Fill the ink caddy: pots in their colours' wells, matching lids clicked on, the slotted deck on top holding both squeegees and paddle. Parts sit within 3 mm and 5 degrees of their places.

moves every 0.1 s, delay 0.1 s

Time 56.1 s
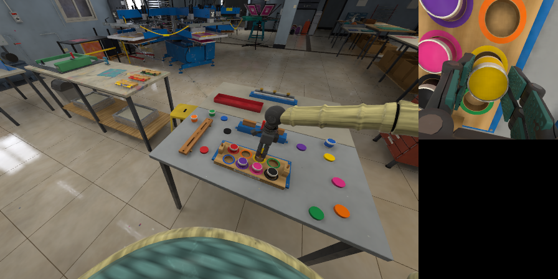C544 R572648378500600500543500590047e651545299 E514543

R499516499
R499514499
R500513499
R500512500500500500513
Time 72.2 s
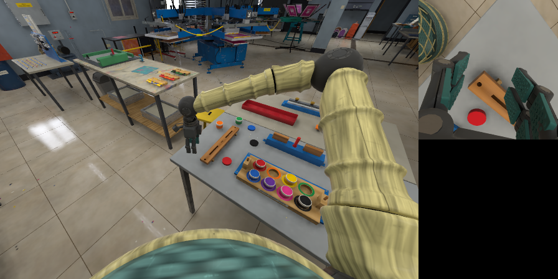C544 R480636379500600500513500599062e590535353 E496543

R522502543500508500500
R523503546500508500500
R523504546501508500500
R523505546501508500500
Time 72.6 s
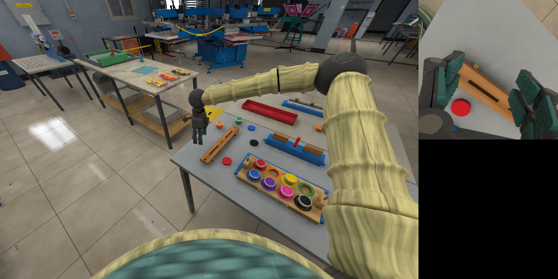C544 R489637397500600499524501597072e594538353 E496543

R523506546501508500500
R524506546501509500500
R524506546501509500500
R523506545501508500500
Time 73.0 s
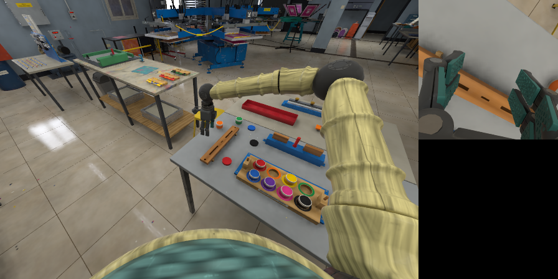C544 R499639417500600499536501593072e595543354 E496543

R523507545501508499500
R523508546501508499500
R522509546501508500500
R522510545501508500500
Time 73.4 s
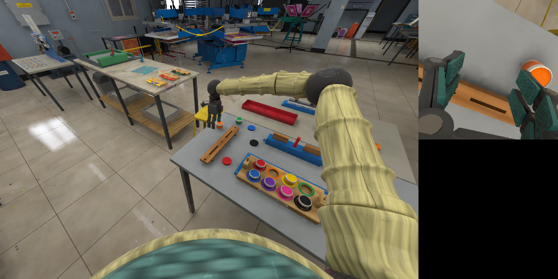C544 R509642437500600499547501588072e592549356 E496543

R520511541501508500500
R515510532501506500500
R509509521501504499500
R504506510501502499500
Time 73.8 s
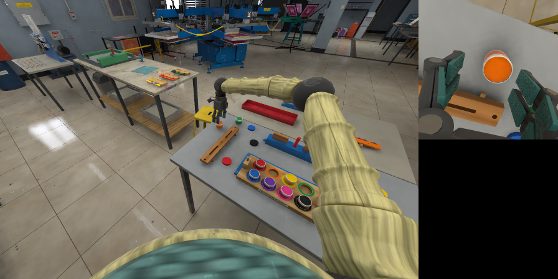C544 R518647454499600499557501582072e586557359 E496543

hold
hold
R499499499
hold
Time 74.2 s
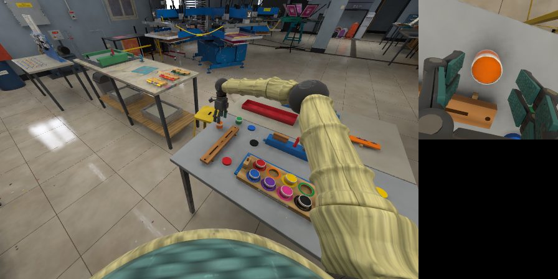C544 R519648457500600500558500581072e584559360 E496543

hold
R499505499
R499512498
R499518498
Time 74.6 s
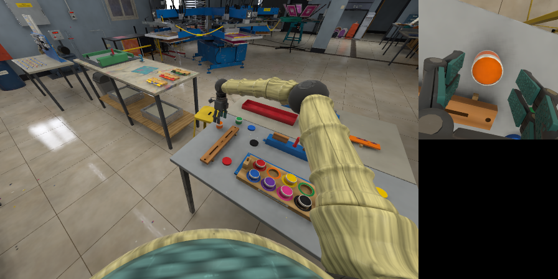C544 R519650456500600500558500581072e584559360 E496543

R500521500
R500519500
R500514500
R500506500
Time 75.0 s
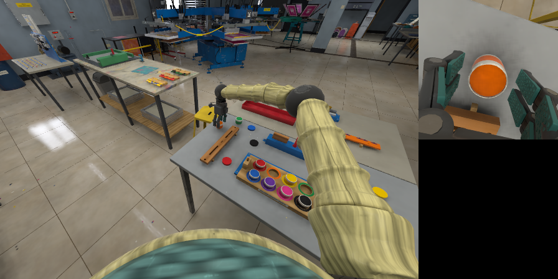C544 R519658456500600500558500581072e584563361 E496543

hold
R499500499
R499500499500500500472
hold
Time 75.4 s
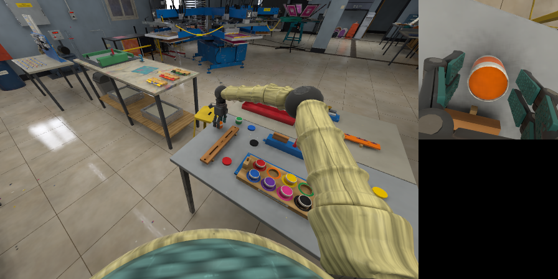C544 R519659456500600500558500581072e583564361 E496543

hold
hold
hold
hold
R502486497500500500490
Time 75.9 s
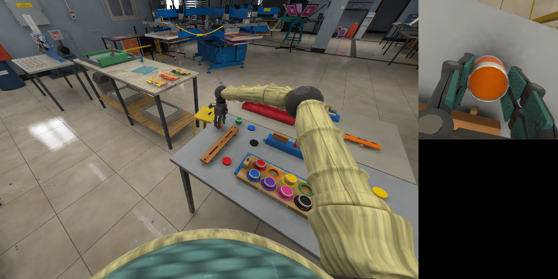C544 R519659456500600500558500581047e583564361 E496543

R505472492500500500490
R513465480500500500490
R520468466500500500500
R527474458
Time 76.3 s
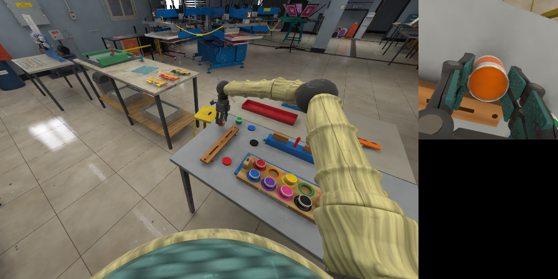C544 R523648450500600500558499581047e590557358 E496543

R529480455
R529484454
R529487453
R530489452
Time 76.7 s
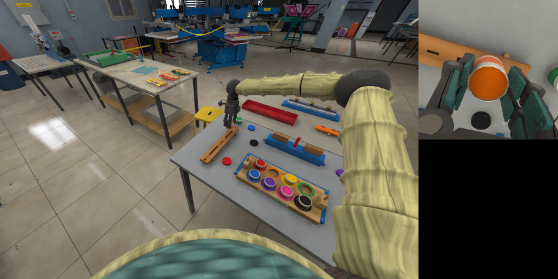C544 R535640431500600501558499581047e611546348 E496543

R532491452
R532493452
R531494451
R530495451e542501465
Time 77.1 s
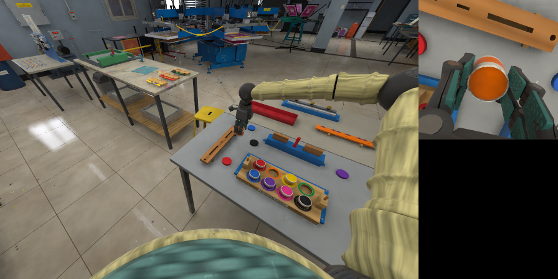C544 R549637411500600501558499581047e631541334 E496543

R530497451
R529499452
R530501452
R530502452
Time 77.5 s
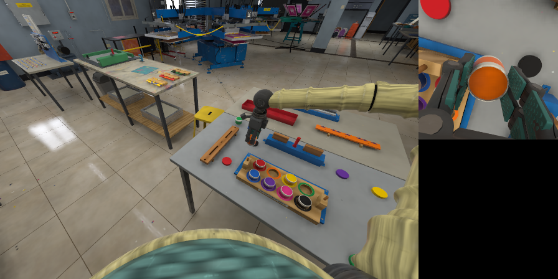C544 R563636388500600501558499581047e652543314 E496543

R531503451
R531506451
R530509452
R529514454e531528453
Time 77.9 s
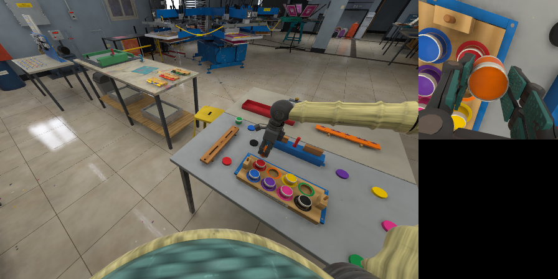C544 R575638370500600501558499581047e664547299 E496543

R526518459
R519521470
R510520483
R504513493
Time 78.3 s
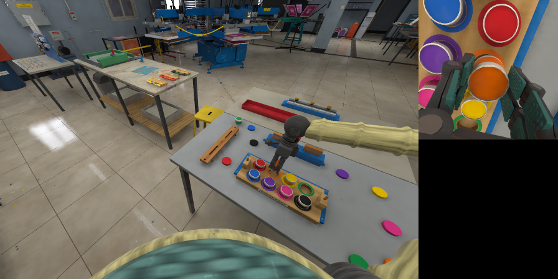C544 R584645355500600500558500581047e674558282 E496543

hold
hold
hold
hold
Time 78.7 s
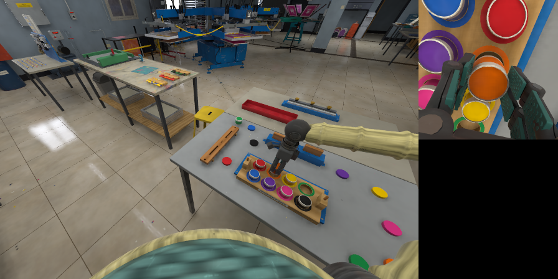C544 R585648353500600500558500581047e676560280 E496543

hold
R498499501
hold
R498500501
R499500500
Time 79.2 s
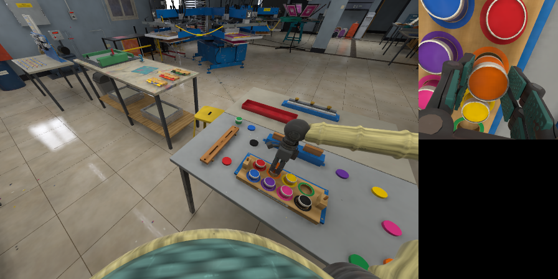C544 R585647354500600500558500581047e675559281 E496543

hold
hold
R500505499
R501511499
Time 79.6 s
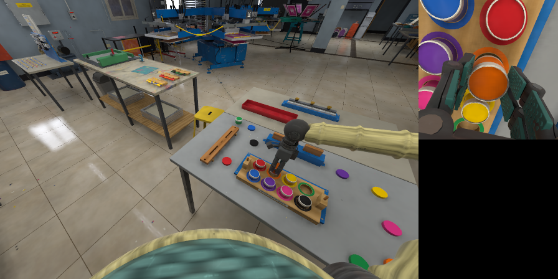C544 R585648354500600500558500581047e675559281 E496543

R501514500
R500513501
R500513500
R500512499500500500514
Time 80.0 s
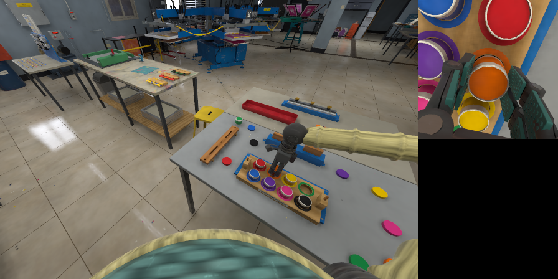C544 R585653354500600500558500581047e675560282 E496543

R499507499
hold
hold
hold
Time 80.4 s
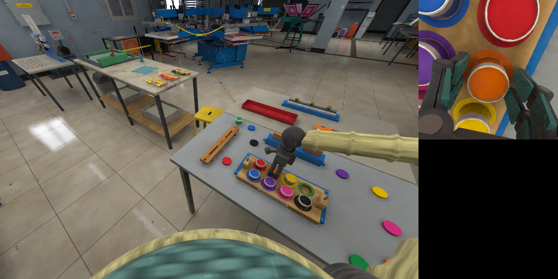C544 R585657354500600500558500581061e675561283 E496543

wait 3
R500500499
hold
hold
R500499500
hold
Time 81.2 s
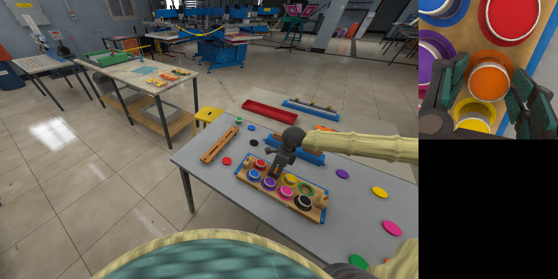C544 R585657353500600500558500581061e675561282 E496543

R500497500
R499487500
R499476502
R496477511
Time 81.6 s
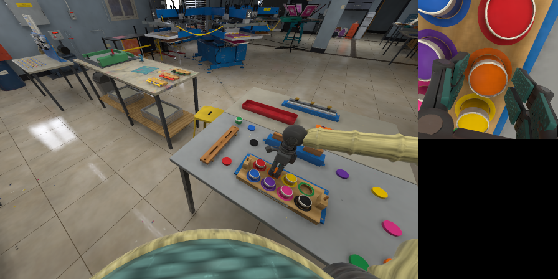C544 R585653354500600500558500581061e675561282 E496543

R493484524500500500511
R489491539e483484533
R488495549e477483541
R487496553e474483543
